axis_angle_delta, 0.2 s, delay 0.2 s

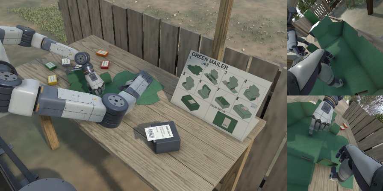R 619 -67 55, 1 7 -100, 22 97 7, 19, tips 17 23 107, 17 71 108, 6 43 74, -10 40 66, -21 39 60. L 491 95 16, 1 -1 -100, -5 100 -1, 53, tips 16 1 124, 16 -90 126, 6 -44 72, -10 -41 64, -21 -39 59. Base. Camera 28 -958 956, 46 61 -64, 80 -61 -1

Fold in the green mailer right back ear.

right position: 0.0 0.1 -0.3; gripper: 1.8; thumb: 0.0 0.3 0.0; index: 0.0 -0.2 0.0; middle: 0.0 0.0 0.0; ring: 0.0 0.0 0.0; little: 0.0 0.0 0.0
left position: -0.1 0.5 -2.5; rotation: 0.84 0.54 0.00 1.0; gripper: 5.2; thumb: -0.1 -0.2 0.0; index: -0.1 -0.3 0.0; middle: 0.0 0.0 0.0; ring: 0.0 0.0 0.0; little: 0.0 0.0 0.0
